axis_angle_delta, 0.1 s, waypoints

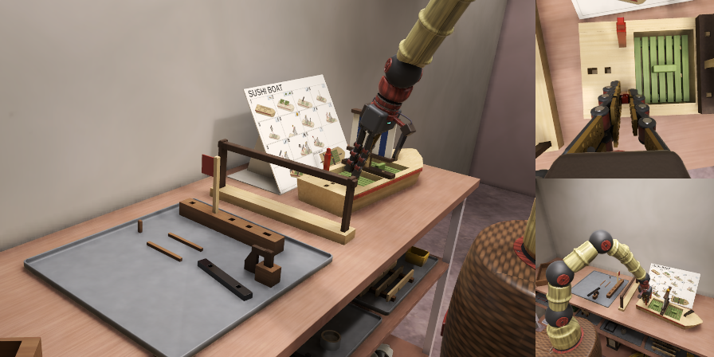R 522 -371 115, 30 -9 -95, -25 -97 1, 10. Camera 133 919 562, 42 -84 -35, -88 -47 8

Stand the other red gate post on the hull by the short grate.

position: 0.0 0.0 0.0; rotation: -0.65 -0.45 -0.61 0.1; gripper: 2.6
